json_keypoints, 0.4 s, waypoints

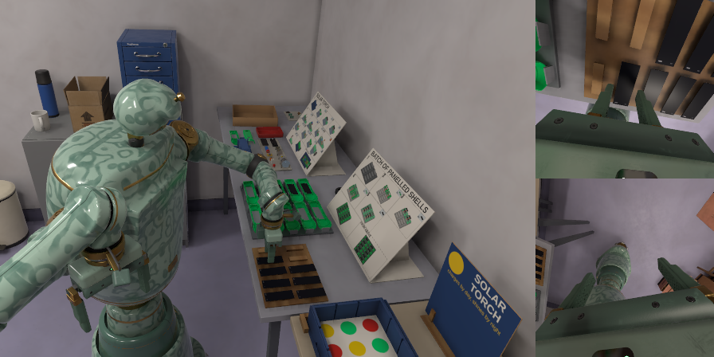R 238 -364 317, 1 1 -100, -43 -90 -1, 110. L 412 161 43, 0 0 -100, 42 -91 0, 40. Base. Camera 601 -789 895, -19 84 -51, 97 25 6
{"right": {"points": [236.0, -364.5, 436.9, 265.6, -305.0, 317.7, 209.7, -422.4, 316.1]}, "left": {"points": [412.0, 160.9, 162.8, 425.1, 134.3, 42.7, 399.6, 188.6, 42.9]}, "base": [0.0, 0.0, 0.000]}

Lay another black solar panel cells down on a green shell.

{"right": {"points": [236.1, -364.4, 436.9, 265.7, -305.0, 317.6, 209.8, -422.4, 316.1]}, "left": {"points": [413.1, 161.6, 140.4, 426.5, 134.9, 20.3, 400.9, 189.2, 20.4]}}
